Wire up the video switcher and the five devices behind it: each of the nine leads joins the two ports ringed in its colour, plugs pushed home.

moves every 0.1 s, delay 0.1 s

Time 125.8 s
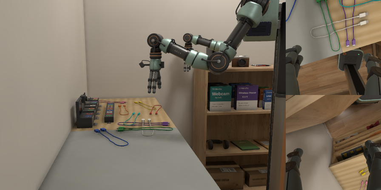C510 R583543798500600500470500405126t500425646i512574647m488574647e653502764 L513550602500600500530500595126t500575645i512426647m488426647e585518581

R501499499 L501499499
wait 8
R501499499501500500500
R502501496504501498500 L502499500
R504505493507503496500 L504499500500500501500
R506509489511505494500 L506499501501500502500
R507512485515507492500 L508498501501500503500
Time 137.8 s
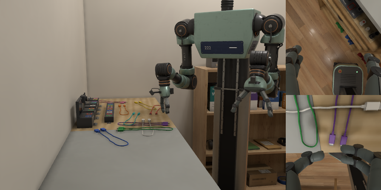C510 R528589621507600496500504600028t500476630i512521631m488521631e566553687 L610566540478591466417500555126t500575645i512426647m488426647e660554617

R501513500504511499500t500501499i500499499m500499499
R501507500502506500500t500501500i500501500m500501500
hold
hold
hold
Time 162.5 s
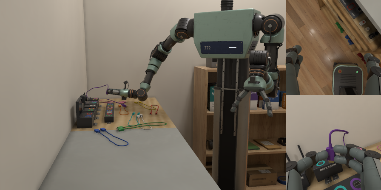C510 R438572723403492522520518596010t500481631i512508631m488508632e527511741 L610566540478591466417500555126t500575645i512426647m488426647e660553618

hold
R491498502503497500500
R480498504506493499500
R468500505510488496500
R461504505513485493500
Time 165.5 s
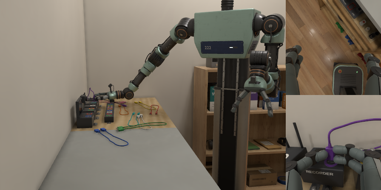C510 R414583724403507475475500597010t500481632i512507630m488507631e521518732 L611566540478591466417500555126t500575645i512426647m488426647e660553617

R501499500
R501496500
R501491500
R503486500500500501500
R506482500
R508481500
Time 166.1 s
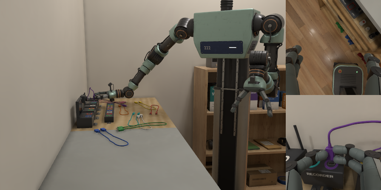C510 R415580724403507475475500597009t500481632i512507630m488507631e519511736 L610566540478591466417500555126t500575645i512426647m488426647e660554617

R508483500
R507488500t500524480i500484489m500484490
R505493500
hold
hold
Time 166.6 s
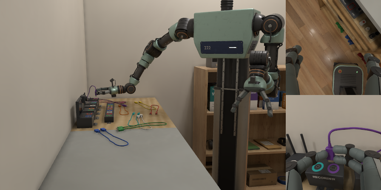C510 R418574724403507475475500597009t500481632i512507630m488507631e517503739 L610566540478591466417500555126t500575645i512426647m488426647e660554617

hold
R501499499
R500499496500499500500 B500500498
R499499492 B499499496
R499499489500498500500 B499499493
R498499486500498500500 B499498491
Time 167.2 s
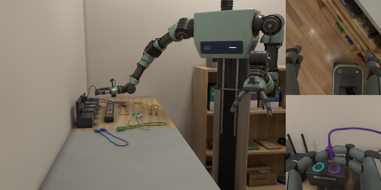C510 R418574724404507475475500597009t500481632i512507630m488507631e517503740 L609566541477591466417500556126t500575645i512426647m488426647e660554617

R497499483500498500500t500524479i500484490 B499498489
R496498479500497500500 B498498487
R496498476500497500500 B498498485
R496498474500497500500 B498497483
R495499471500496500500 B498497481
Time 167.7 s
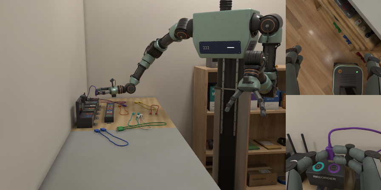C510 R418574724403507475475500597009t500481632i512507630m488507631e520505745 L603566543476591467420500560126t500575645i512426647m488426647e657554617

R494499469500495500500 B498496480
R494499467500495500500 B498496479
R493499465500496500500 B497496478
R493499464500496500500 B497497477
R494498462500495500500 B497496476
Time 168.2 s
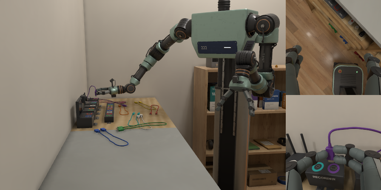C510 R418575724403507475475500597009t500481632i512507630m488507631e524510751 L592566546473591469425500566126t500575645i512426647m488426647e653554616

R494498462500495500500t500524478i500485491 B497496476
R493498461500495500500 B497496476
R493499462500495500500 B497496476
R493499462500494500500 B497495475
R493499463500495500500 B497496476
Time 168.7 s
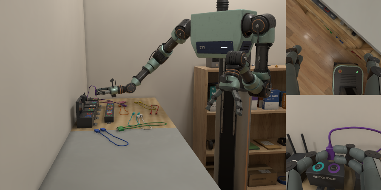C510 R418575724403507475475500597010t500482631i512508631m488508632e531517756 L582566552471591472431500573126t500575645i512426647m488426647e648554616

R493498464500495500500i500483489m500482488 B498496476
R494498465500495500500 B498496477
R495498467500495500500 B497496479
R495499468500496500500 B497497480
R495498470500496500500 B498497481
